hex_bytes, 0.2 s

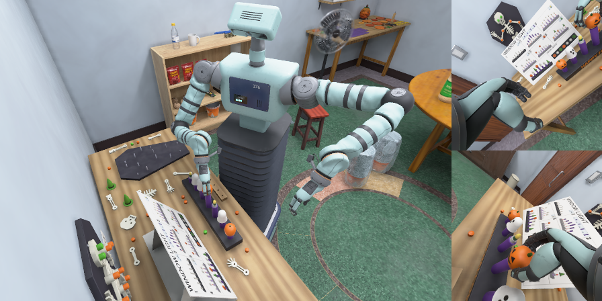R -93 808 703, 0 100 0, 8 0 -100, 40, tips 12 12 105, 20 65 106, 5 65 105. L 240 705 526, 0 100 0, 80 0 60, 45, tips 13 -10 104, 20 -68 106, 5 -68 105. Base. Camera 957, -1 65 76, 100 2 0

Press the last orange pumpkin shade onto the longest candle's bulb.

8097F88268008008008AB8008008008008008008008008008008008008008008006FC800800800800800800800800800800800800
